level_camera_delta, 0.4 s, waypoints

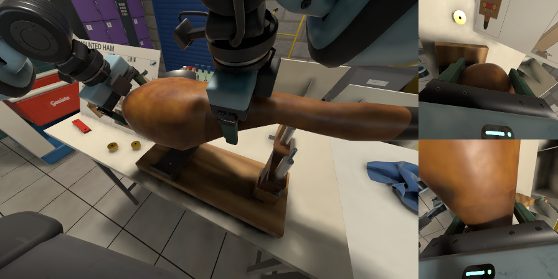R 59 160 224, 19 93 31, 37 -36 86, 90. L -188 214 341, 31 88 36, 37 -46 80, 98. Base. Head 14 45. Camera 376, 0 70 71, 100 0 0

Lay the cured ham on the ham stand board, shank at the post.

R486537494503499503492 L511529485500502495494 B500500500
